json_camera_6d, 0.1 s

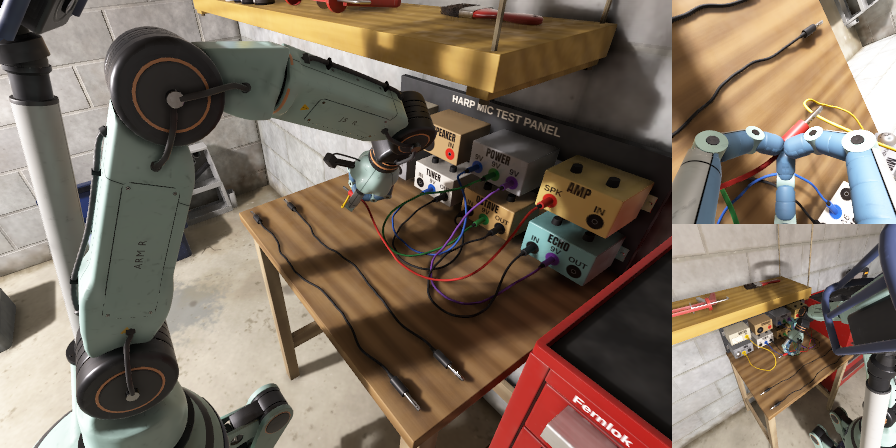R 47 -55 794, -26 40 88, 54 -69 47, 3, tips 0 -9 132, 8 4 128, -8 7 133. Base. Camera 535, -6 -80 -60
{"arm": {"position": [0.047, -0.055, 0.794], "rotation": [-0.798, -0.601, 0.040, 0.545, -0.692, 0.474], "gripper": 0.003, "thumb": [0.000, -0.009, 0.132], "index": [0.008, 0.004, 0.128], "middle": [-0.008, 0.007, 0.133]}, "base": [0.000, 0.000, 0.000]}

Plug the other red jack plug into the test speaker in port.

{"arm": {"position": [0.075, -0.079, 0.777], "rotation": [-0.599, -0.790, 0.131, 0.781, -0.540, 0.313], "gripper": 0.000, "thumb": [0.000, -0.005, 0.129], "index": [0.006, 0.004, 0.128], "middle": [-0.001, 0.001, 0.127]}, "base": [0.000, 0.000, 0.000]}
